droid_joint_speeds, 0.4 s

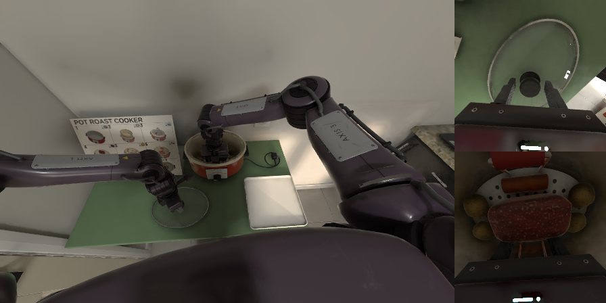R joints 90 8 -119 71 -63 13 -17, 511 -41 69, -8 1 -100, -15 -99 0, 63. L joints 90 36 -124 113 -58 -13 95, 366 148 49, 0 0 -100, -93 -36 0, 56. Torso joints 855. Base. Head -12 54. Camera 129 -14 696, 57 -12 -81, -21 -98 0

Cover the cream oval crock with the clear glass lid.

[0.00, 0.00, 0.00, 0.00, 0.00, 0.00, 0.00, 0.29, 0.00, 0.00, 0.00, 0.00, 0.00, 0.00, 0.00, 0.81, 0.001, 0.000, 0.000, 0.000, 0.00, 0.00]
